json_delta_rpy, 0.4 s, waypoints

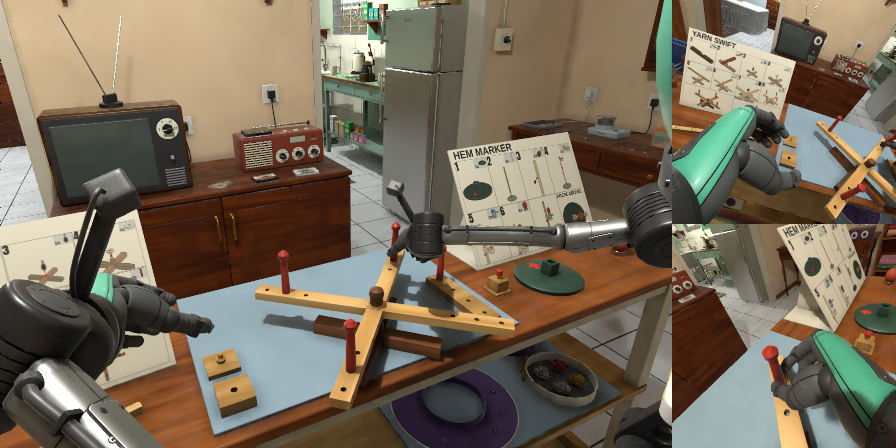R 540 -275 114, 72 -8 -69, -9 -100 2, 3, tips 16 33 124, 16 58 126, 7 45 63, -10 43 56, -22 42 51. L 443 263 284, 7 -79 -62, -100 -9 0, 48, tips 15 -15 124, 21 -78 125, 4 -78 125, -12 -79 122, -27 -81 109. Base. Camera 62 443 552, 61 -68 -40, -75 -66 -2

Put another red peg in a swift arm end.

{"right": {"position": {"x": 0.1, "y": -0.2, "z": -0.1}, "rotation": {"roll": 0.0, "pitch": 0.6, "yaw": 0.0}, "grip": 0.07, "thumb": {"thumb_x": -0.5, "thumb_y": -3.1, "thumb_z": 0.1}, "index": {"index_x": -0.3, "index_y": 2.8, "index_z": 0.1}, "ring": {"ring_x": -0.1, "ring_y": 0.2, "ring_z": -0.1}, "little": {"little_x": 0.4, "little_y": 0.0, "little_z": -0.1}}, "left": {"position": {"x": 0.3, "y": -0.1, "z": -0.9}, "rotation": {"roll": -0.4, "pitch": -0.4, "yaw": 0.1}, "thumb": {"thumb_x": 0.1, "thumb_y": 0.1, "thumb_z": 0.0}, "index": {"index_x": -0.1, "index_y": 0.5, "index_z": 0.0}, "middle": {"middle_x": 0.0, "middle_y": -0.1, "middle_z": -0.5}, "ring": {"ring_x": 0.0, "ring_y": 0.2, "ring_z": 0.0}}, "base": {"forward": 0.8, "left": 0.1, "turn_left": 0.0}}
